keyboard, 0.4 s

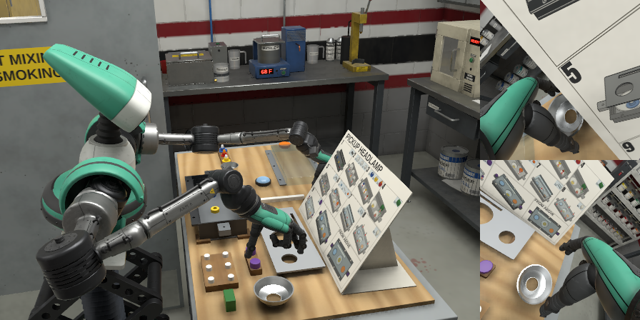R 58 617 899, 1 100 0, 99 -1 17, 96, tips 15 -12 123, 24 105 124, 6 106 125, -10 40 66, -22 39 60. L 275 716 1401, 0 100 0, -99 0 -17, 95, tips 15 8 124, 23 -102 126, 6 -102 125, -10 -40 66, -22 -39 59. Base. Camera 773, -1 40 92, 100 3 0

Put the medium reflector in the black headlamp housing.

L> f4 s1 x1 thumb 0 -2 0 index 0 1 0 middle 0 1 0
